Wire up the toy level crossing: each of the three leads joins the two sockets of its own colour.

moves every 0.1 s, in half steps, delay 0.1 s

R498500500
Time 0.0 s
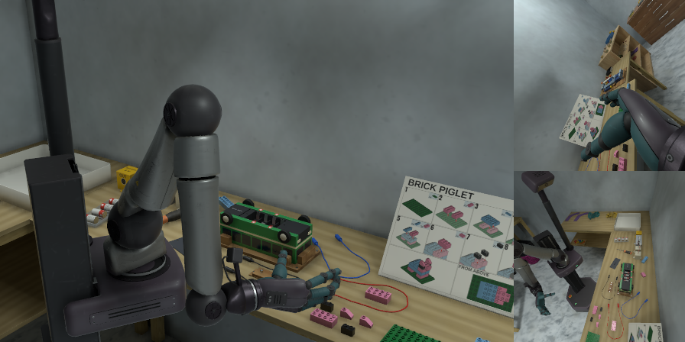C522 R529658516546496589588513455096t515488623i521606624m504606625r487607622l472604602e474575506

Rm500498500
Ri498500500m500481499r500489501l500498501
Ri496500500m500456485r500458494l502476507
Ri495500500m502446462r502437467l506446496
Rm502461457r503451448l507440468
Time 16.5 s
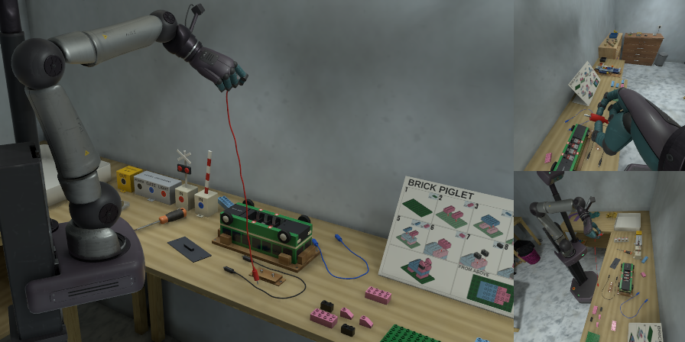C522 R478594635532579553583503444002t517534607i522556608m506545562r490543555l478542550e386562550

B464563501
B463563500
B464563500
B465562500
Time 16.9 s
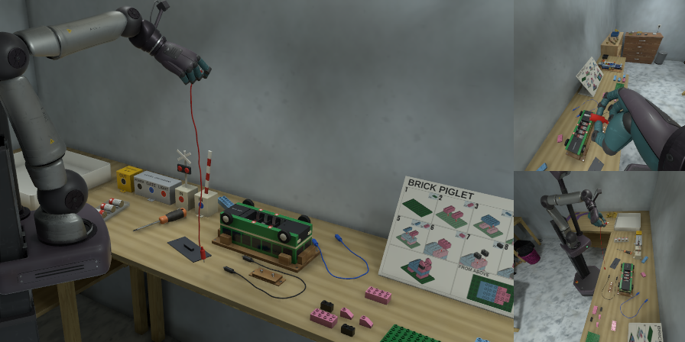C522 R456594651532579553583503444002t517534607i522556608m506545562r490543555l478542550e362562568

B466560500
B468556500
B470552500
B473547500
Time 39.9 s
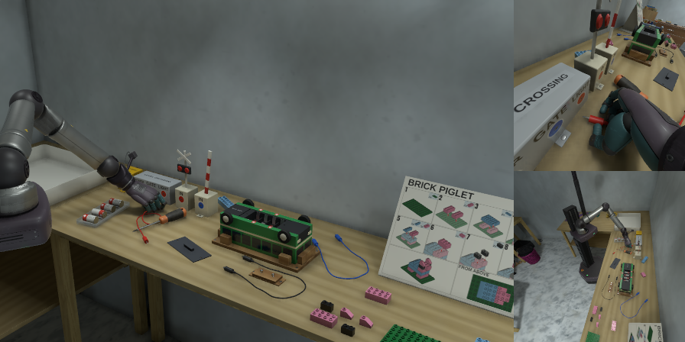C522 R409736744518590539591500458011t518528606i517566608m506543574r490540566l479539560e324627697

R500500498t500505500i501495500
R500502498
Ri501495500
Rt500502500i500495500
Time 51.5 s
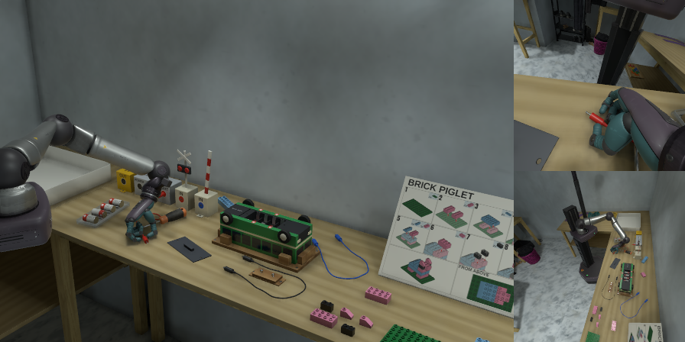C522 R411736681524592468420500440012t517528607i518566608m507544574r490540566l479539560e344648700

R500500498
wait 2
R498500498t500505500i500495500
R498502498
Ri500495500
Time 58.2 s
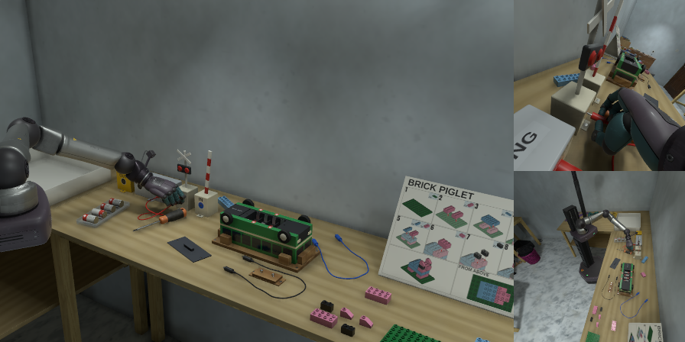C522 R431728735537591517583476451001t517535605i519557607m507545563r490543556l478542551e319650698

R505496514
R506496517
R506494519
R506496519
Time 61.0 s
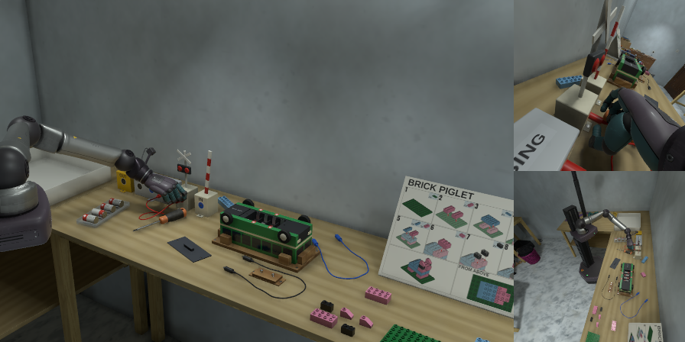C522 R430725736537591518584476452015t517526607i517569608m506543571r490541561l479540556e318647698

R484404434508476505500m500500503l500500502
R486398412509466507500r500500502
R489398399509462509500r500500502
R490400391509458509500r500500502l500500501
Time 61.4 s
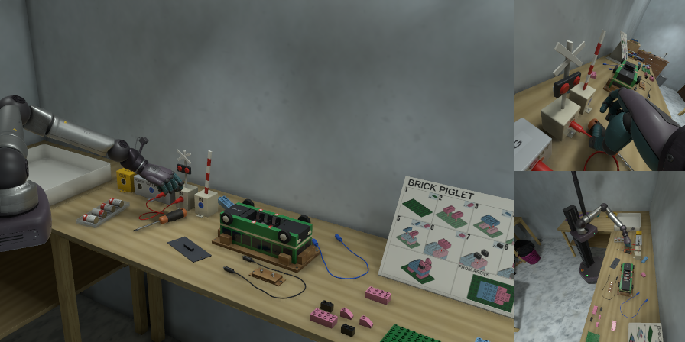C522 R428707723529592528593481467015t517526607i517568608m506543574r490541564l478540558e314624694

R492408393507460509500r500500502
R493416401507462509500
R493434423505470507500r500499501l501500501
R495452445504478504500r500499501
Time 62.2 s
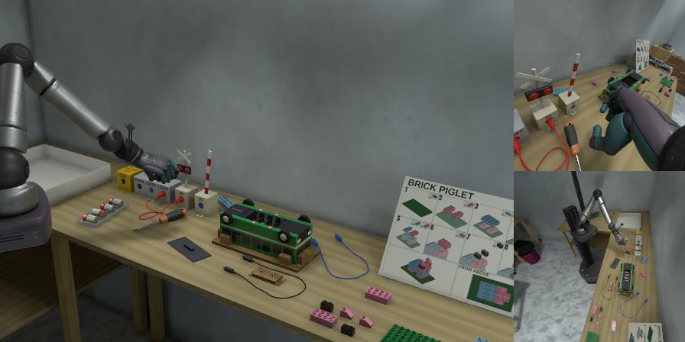C522 R426692707516591538599487489015t517526607i517568608m506543574r490540566l479540560e330587676

hold
hold
hold
B503497500
B509492500
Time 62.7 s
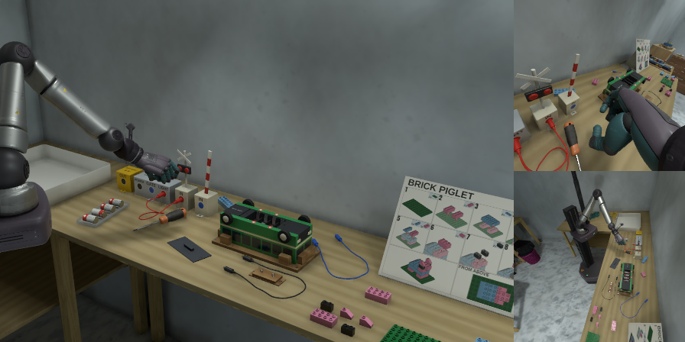C522 R426692706516591538599488489015t517526607i517568608m506543574r490540566l479540560e330587676

B516485500
B522479500
B528473501
B533469501
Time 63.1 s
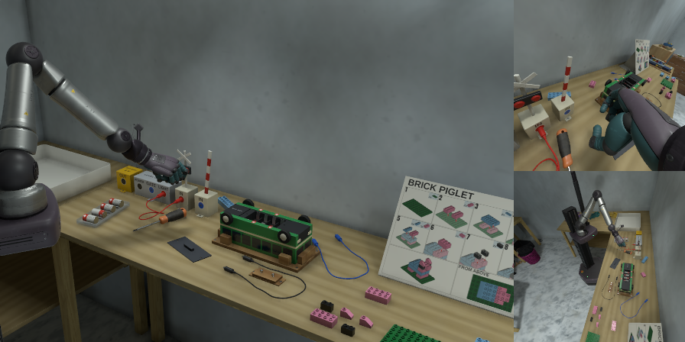C522 R437692702516591538599488489015t517526607i517568608m506543574r490540566l479540560e341587672

B538464501
B542460500
B546457501
B549454501
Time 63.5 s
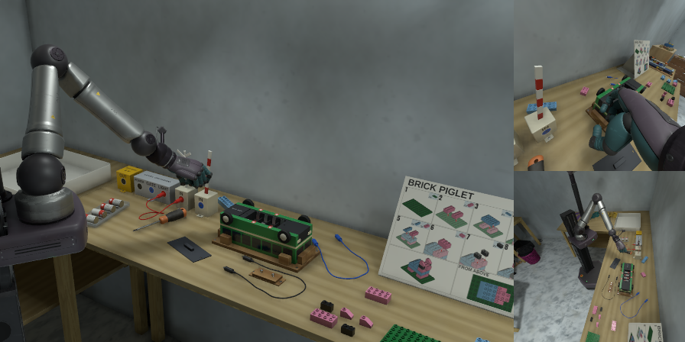C522 R459692695516591538599488489015t517526607i517568608m506543574r490540566l479540560e364587664

B552452501
B553450501
B553450501
B553449501
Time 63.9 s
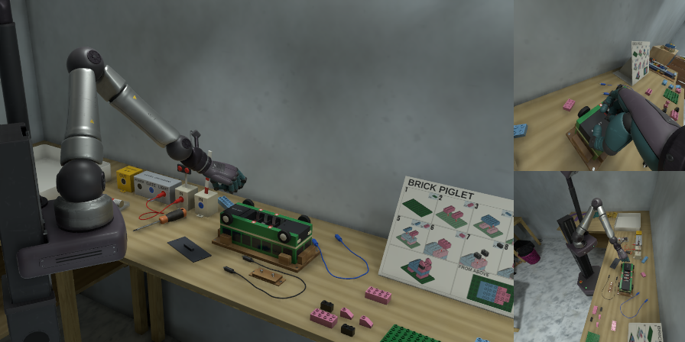C522 R491692684515591538599488489015t517526607i517568608m506543574r490540566l479540560e392587655

B552450500
B551452501
B548455501
B545458501
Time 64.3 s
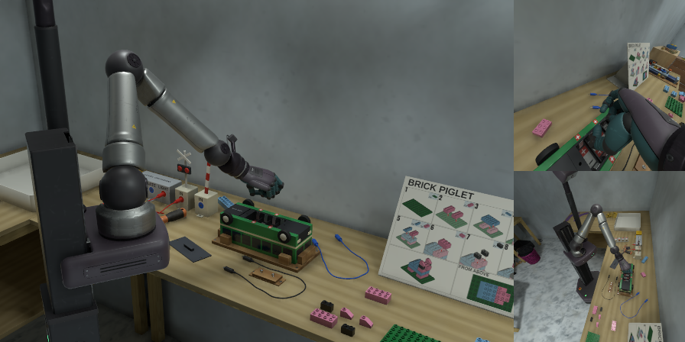C522 R515692676515591538599488490015t517526607i517568608m506543574r490540566l479540560e419587645

B541462500
B536466500
B531471501
B526476501
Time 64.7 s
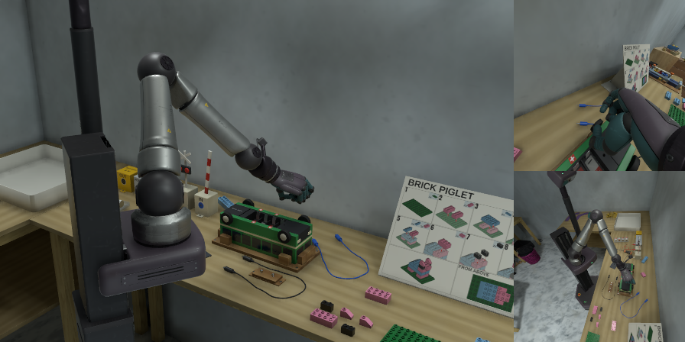C522 R537692669515591538599488490015t517526607i517568608m506543574r490540566l479540560e439587638

B520482500
B513487500
B506493500
hold
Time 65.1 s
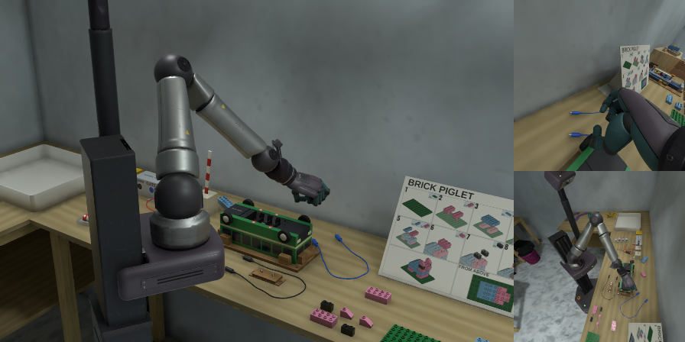C522 R543692666515591538599488490015t517526607i517568608m506543574r490540566l479540560e447587635

hold
hold
hold
hold
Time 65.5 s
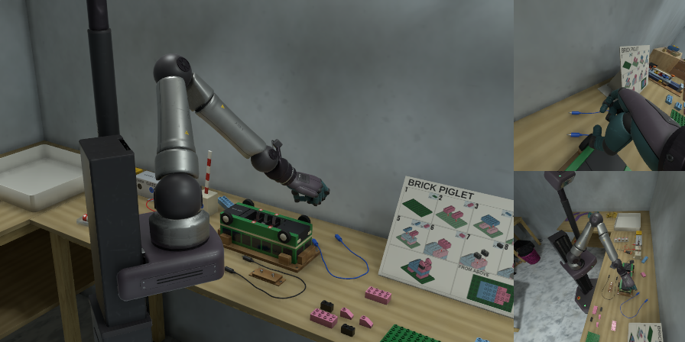C522 R543692667515591538599488490015t517526607i517568608m506543574r490540566l479540560e447587635

hold
hold
R508506501
R518514504500498500500
R541532512502490502500
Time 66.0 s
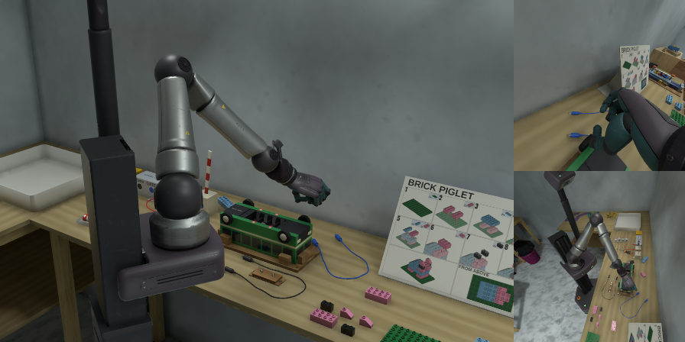C522 R545694667515591538599488490015t517526607i517568608m506543574r490540566l479540560e449588636

R560550520504482504500
R582566528505472509500
R594576531505466511500
R601582536505462513500
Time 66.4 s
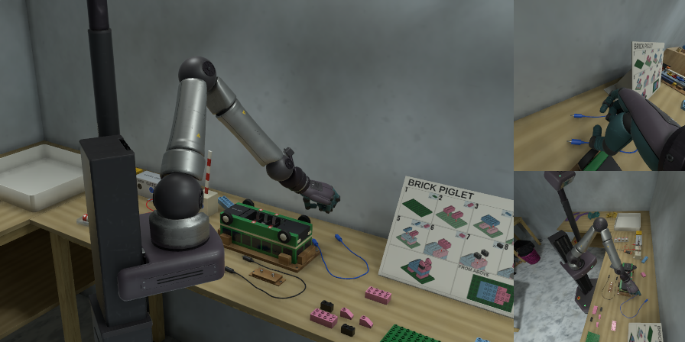C522 R557704672505591541600492505015t517526607i517568608m506543574r490540566l479540560e471590637

R599584535505460513500e705550453
R583586536505462513500
R561586532505466511500
R536572525503474508500
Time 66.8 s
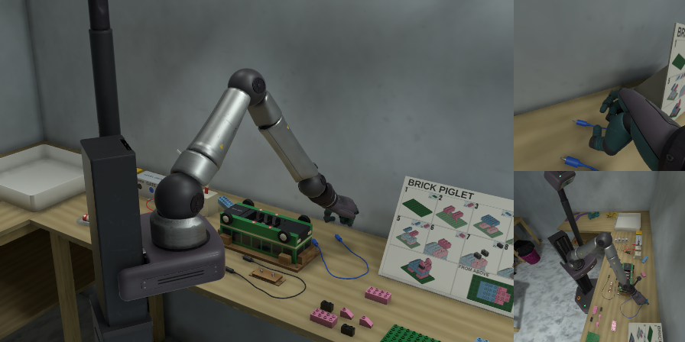C522 R569718678491590542597498524015t517526607i517568608m506543574r490540566l479540560e500598630

R518554518503482506500
R507530509
R502514502502494502500
hold
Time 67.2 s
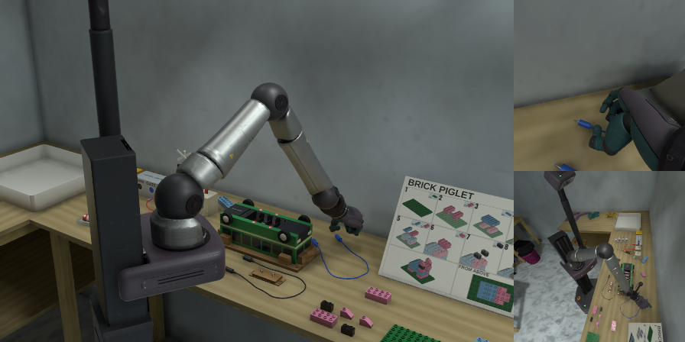C522 R570724680487590542595500530015t517526607i517568608m506543574r490540566l479540560e510604626

hold
hold
hold
R498506502i500499500
R495516506t501504499i501496499m500500499r500500499l500500499
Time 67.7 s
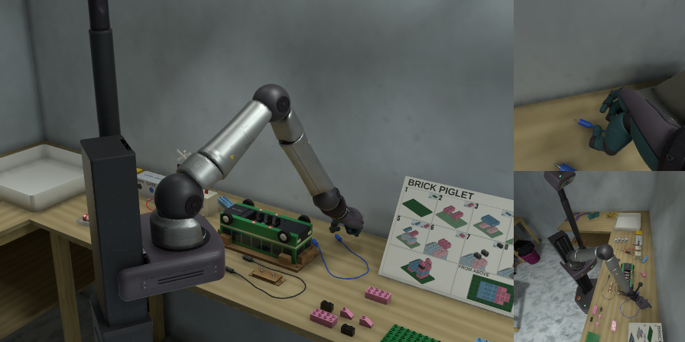C522 R570724680486589542595500531015t517526607i517568608m506543574r490540566l479540560e510604626

R493532515500500498500t501501500i500499500m500501500r499500500l500499500
R490546521t501505498i501496498m500500499r500500499l500500499
R490552525t500499500i499500500m500500501r500500501l500500501
R492548521t500502499i500497499m500500499r500500499l500500499
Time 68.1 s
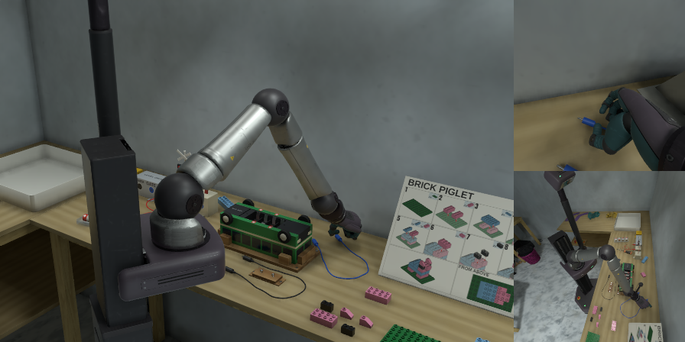C522 R569731683487590542595500531010t518529605i518565607m506543574r490540566l479539559e509610631

R492538517t500499501i500501501m500500501r500500501l500500501
R495526512
R495516506
hold
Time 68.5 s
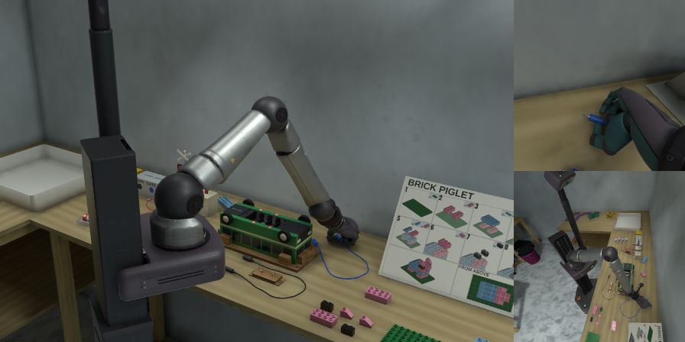C522 R568736686487590542595500531010t518529606i518565608m506543575r490540566l479539560e509615634

hold
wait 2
Rt500505500i500495500
R500502498
Ri500495500
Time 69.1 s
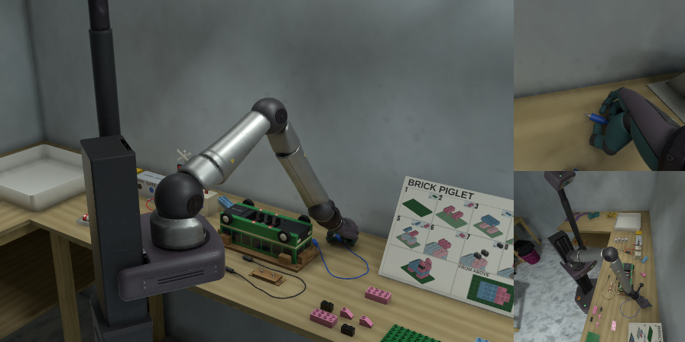C522 R568736686487590542595500531007t518531606i518563608m506543575r490540566l479539560e509615634

Ri501495500
Rt500499500i501495500
Rt500501498i501496497m500500499r500500499l500500499
Rt501512493i502489492m500500497r500500497l500500497
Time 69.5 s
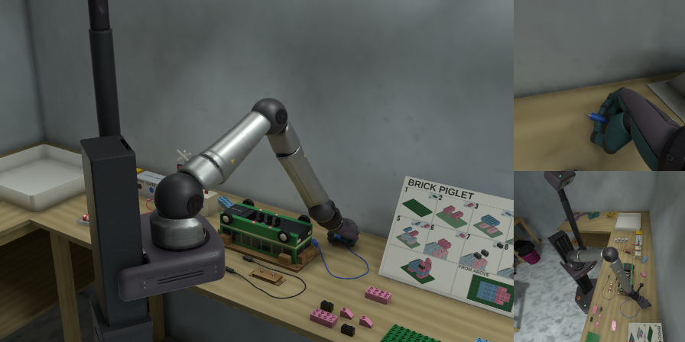C522 R569736686487590542595500531004t518532606i519558608m507543575r490540566l478539560e509616634

Rt502521488i503483487l501500497
Ri504483489m500500497r500500497
Rt502517492i503485492m500500497r500500497l501501497
Rt502512495i502488495m500500497r500500497
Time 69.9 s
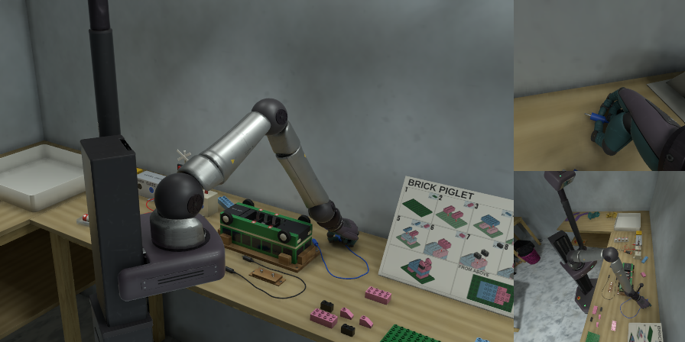C522 R568737686487590542595500531001t518535605i519557607m507543571r490540563l479539557e509616634

Rt501509496i502490496m500500497r500500497l500500498
R498496498t501510495i501490495m500500497r500500497l500500498
R498490498m500500497l500500498
R498476496m500500497r500501498l500501498
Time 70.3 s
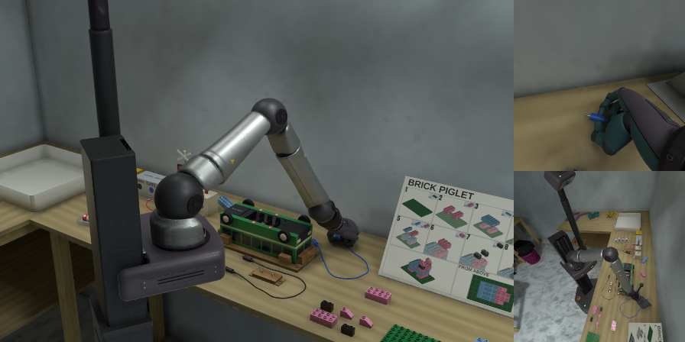C522 R568736686487590542595500531001t518534606i518557608m507544567r490540559l479540554e509615634

R499448492e491458485
R500418484500502500500m500501498r500501498l500501498
R499388468500504498500
R499368452500508498500
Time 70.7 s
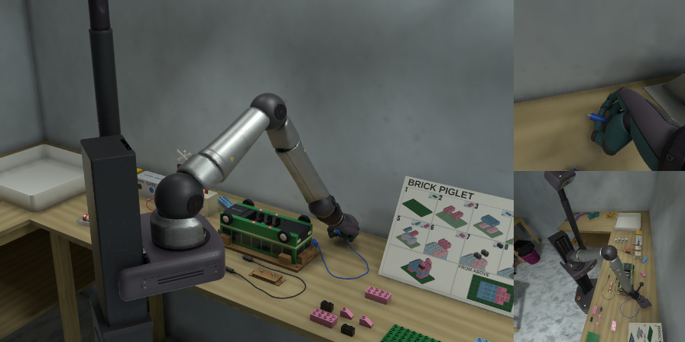C522 R568728685487590542595499530001t518534606i518557608m507544564r490541557l478541551e507607631

R496356433500512498500m500501499r499502499
R496354419502514496500t501511494i502489494
R496356413504514496500t502514492i503487492
R494360417506514499500t502516491i503485491e449396405
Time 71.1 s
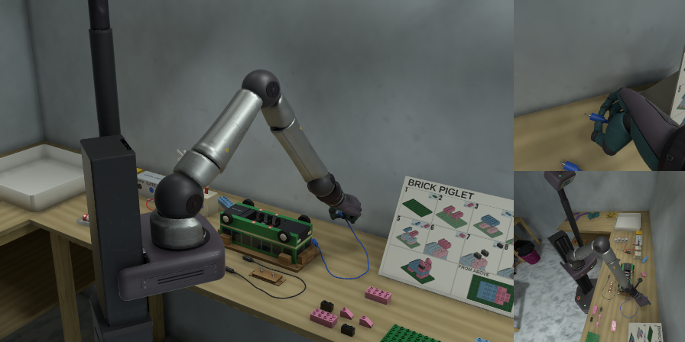C522 R568706675492590544597497524002t518534606i518557608m507545563r490543556l478541551e500587619

R490362435508516499500t503518489i504483489e444406408
R482366458510516499500t503520487i504481487e435418418
R473370487510516497500t503522485i505480485
R467374511510514497500t503522486
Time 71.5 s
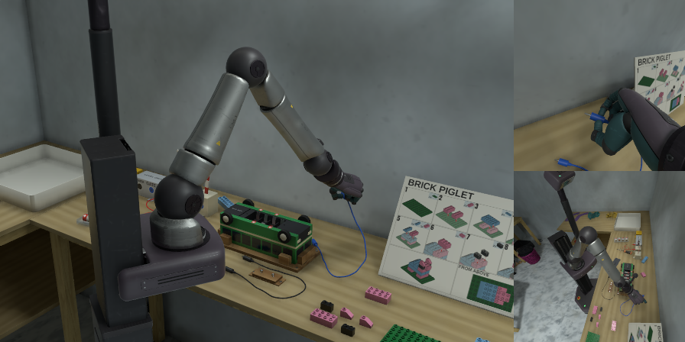C522 R567685665497588548599495515002t518535606i519557608m507545563r490543556l478541551e490573606

R459378534510514497500t502520488i504481487
R455380548510514497500t502516491i504484490m500500499r500501499l500501500
R452380560510514497500t501511494i502488493m500500498l500501499
R454376566510516497500t501509495i502490495m500500499
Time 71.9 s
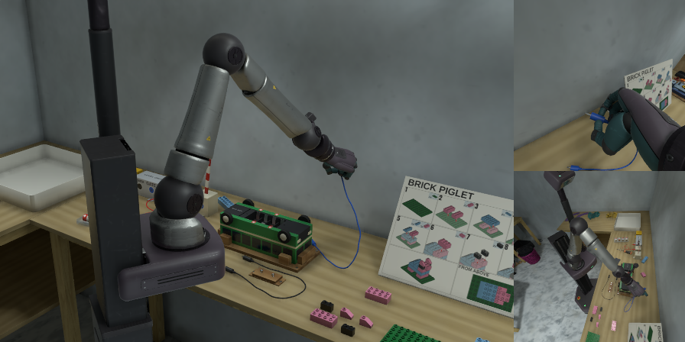C522 R561666671502585553599493507002t518535606i519557608m507545562r490543555l478542551e476567601

R455374570510516497500i500490494
R457370570510516497500t502510494m500500501l500500501e429486491
R462366565511514495500e443488483
R469362557511514495500
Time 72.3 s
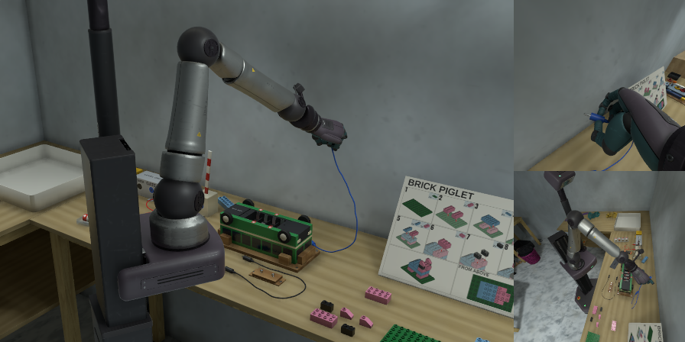C522 R555646682508582557600491498002t518534606i520557608m507545562r490543555l478542550e464564600

R474356546511514495500
R478352538511514495500
R485346529509516495500
R490344521507516495500
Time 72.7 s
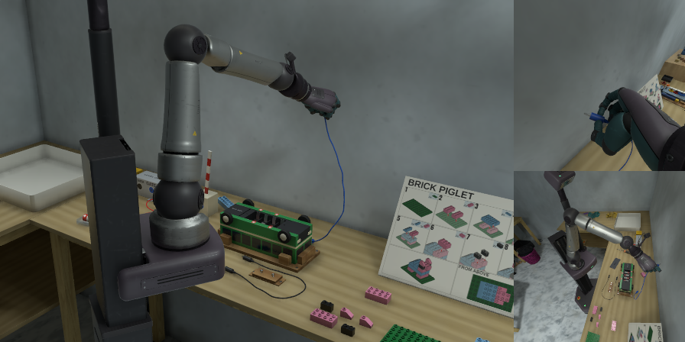C522 R551621691516578561599488489002t518534606i520557608m507545562r490543555l477542551e459562595

R495342508503516494500
R499344494500516496500
R500352478500514496500
R503360464500514496500
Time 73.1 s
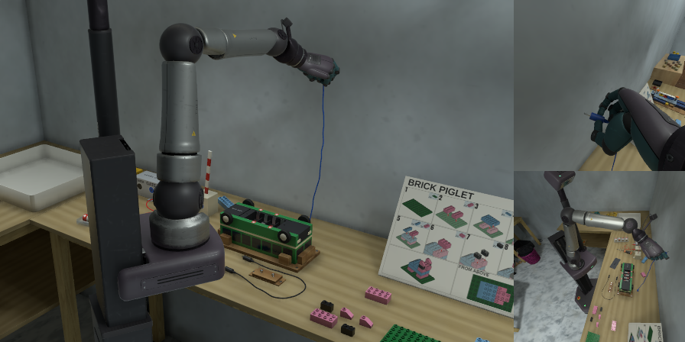C522 R551596692523577560597486480002t518534606i520557608m507545562r490543555l477542551e459562593

R505376448498516496500
R506388436498516496500t502512493i501488493r500500501
R507406420498516496500t502512494
R507418406498516496500t502510495i501491495
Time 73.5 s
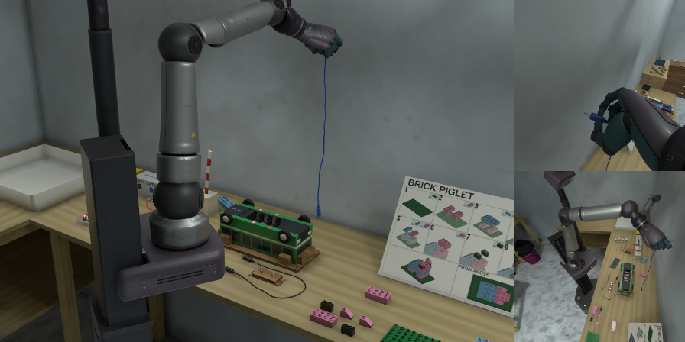C522 R552578683530577557595484472002t519534606i518557608m507545562r490543556l477542551e458561589

R506434390498516496500
R507446378498516496500
R509464366498516496500
R509476360496516496500
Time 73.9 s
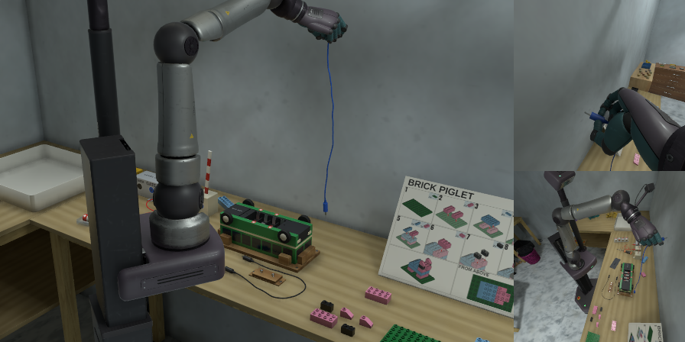C522 R554569665536576553592481464002t519534606i519557608m507545562r490543556l477542551e457559577

R509488362496516496500
R508494368496516496500
R507498380498516496500
R506498392498516496500
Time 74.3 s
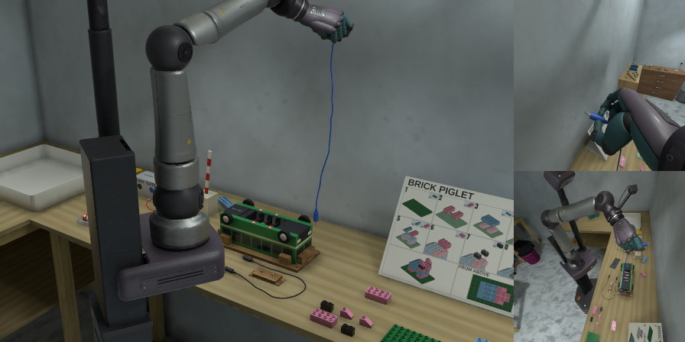C522 R555567647542576549588479458002t519534606i519557608m507545562r490543556l477542551e455559562

R507498406498516498500e495510441
R508500418496516498500
R506500436496516498500
R505500448496514498500
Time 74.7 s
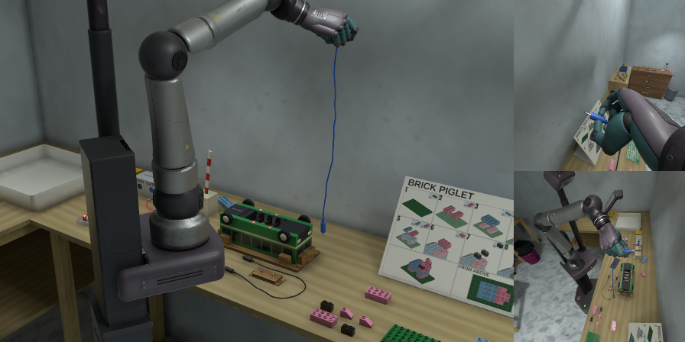C522 R557567632547576545584477451002t519534606i519557608m507545562r490543556l477542551e454561554

R503498466498510498500
R502500476
R501500486
hold
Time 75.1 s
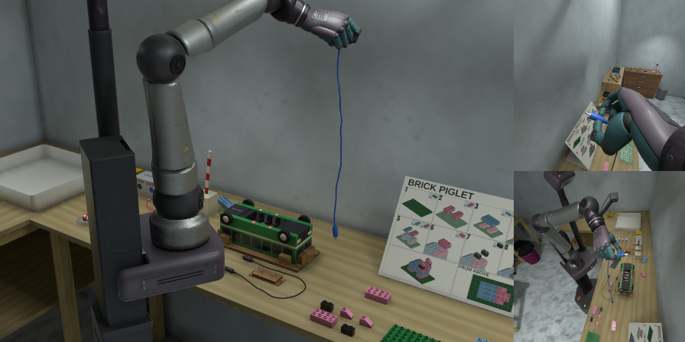C522 R557567626550576541581476446002t519534606i519557608m507545562r490543556l477542551e454561552

hold
hold
hold
hold
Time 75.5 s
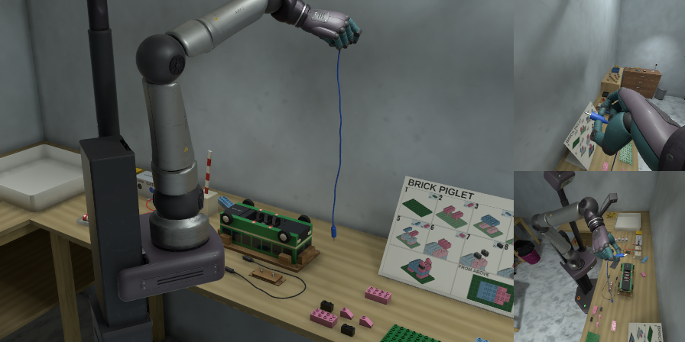C522 R557567626550576541581476446002t519534606i519557608m507545562r490543556l477542551e454561552

hold
R498500498
hold
hold
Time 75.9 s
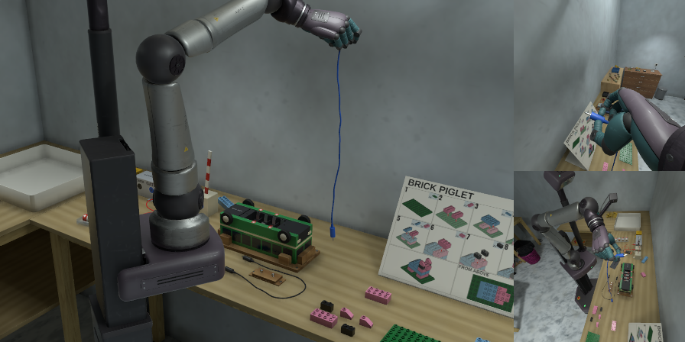C522 R557567626550576541581476446002t519534606i519557608m507545562r490543556l477542551e454561552

hold
hold
B499501500
B496504500
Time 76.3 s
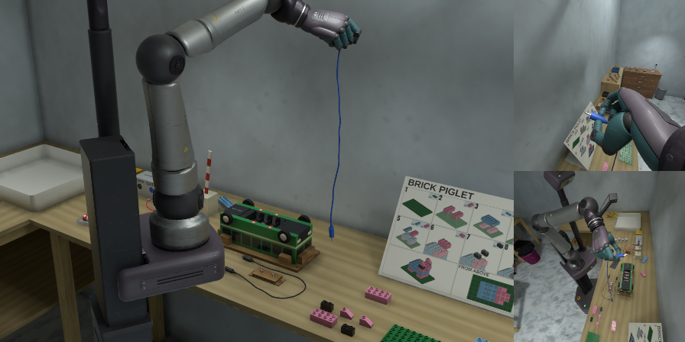C522 R557567626550576541581476446002t519534606i519557608m507545562r490543556l477542551e453561552

B490510500
B484517500
B478524500
B472530500
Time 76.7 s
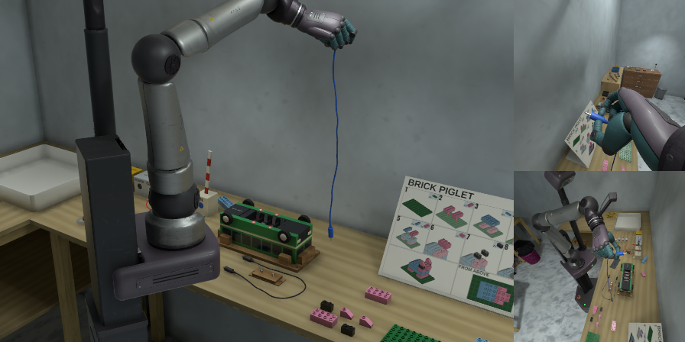C522 R551568628550576541581476446002t519534606i519557608m507545562r490543556l477542551e446561555

B467535500
B462540500
B459544500
B455547501
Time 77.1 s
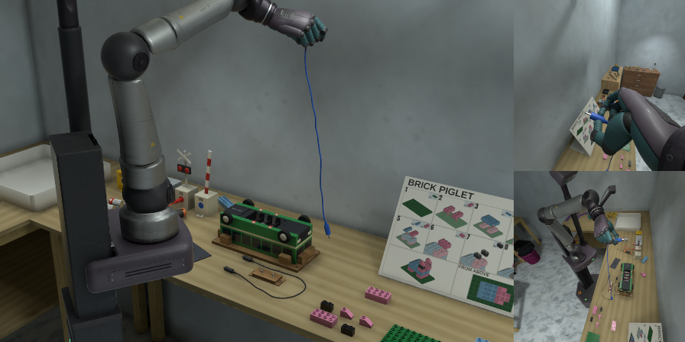C522 R532568636550576541581476446002t519534606i519557608m507545562r490543556l477542551e425561564

B453550501
B451552500
Rt500510495i502490494 B451553500
B450553500
